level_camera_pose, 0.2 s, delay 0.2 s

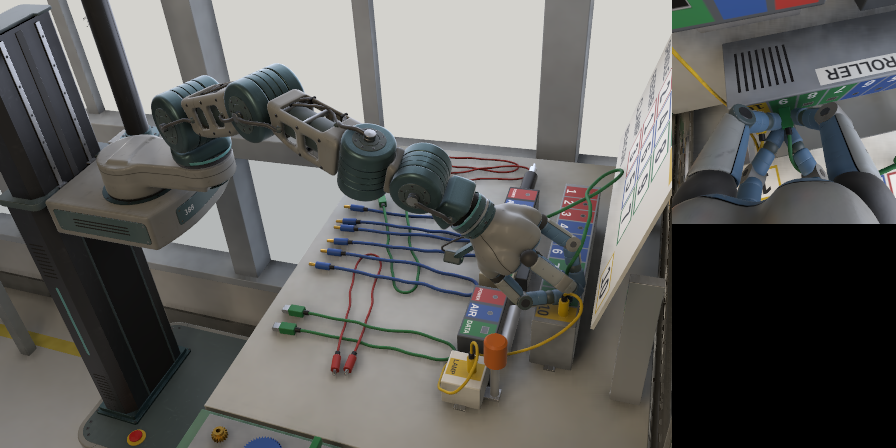R 243 662 709, 74 66 -17, 67 -66 34, 4, tips 0 -14 154, 22 0 158, 0 8 155, -8 0 155. Base. Camera 1634, -7 59 81, 99 12 0
R561665427574566483567434534004t500500500i500500500m500500500r500500500 B500500500

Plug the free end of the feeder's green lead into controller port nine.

R561666427574566483567433533034t500487503i505500499m500520503r481500503
